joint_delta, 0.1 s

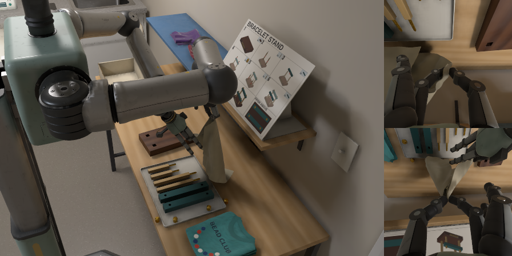R joints 94 11 -99 89 -72 -10 72, 576 35 327, 25 11 -96, -12 99 9, 0, tips 0 -10 144, 23 77 145, 0 8 146, -23 77 145. L joints 78 34 -124 107 -33 -53 51, 542 154 144, 58 0 -81, 8 100 6, 0, tips 0 10 146, 23 -84 143, 0 -7 148, -23 -84 143. Torso joints 936. Base. Camera 58 -930 1113, 33 72 -61, 92 -39 3

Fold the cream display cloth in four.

R512497497501489518512500t500506498i500501500m500491496r500501500 L534523518521422548494500t500480490i500495497m500528484r500495497 B500500500
